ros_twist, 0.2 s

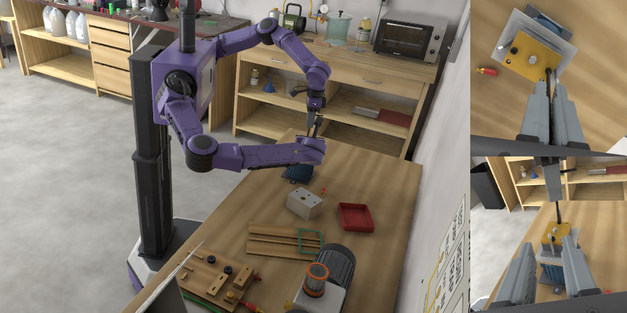R 541 -179 267, -3 95 -31, 100 3 0, 29. L 553 14 236, 0 1 -100, -6 100 1, 8. Base. Camera 451 -1417 934, -11 84 -53, 98 17 6

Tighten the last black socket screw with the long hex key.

right_twist: {linear: {x: 0.000, y: 0.000, z: 0.000}, angular: {x: 0.00, y: 0.00, z: 0.00}}
right_gripper: {position: 0.030}
left_twist: {linear: {x: 0.001, y: 0.000, z: 0.038}, angular: {x: -0.01, y: -0.02, z: 0.69}}
left_gripper: {position: 0.000}
cmd_vel: {linear: {x: 0.000, y: 0.000}, angular: {z: 0.00}}
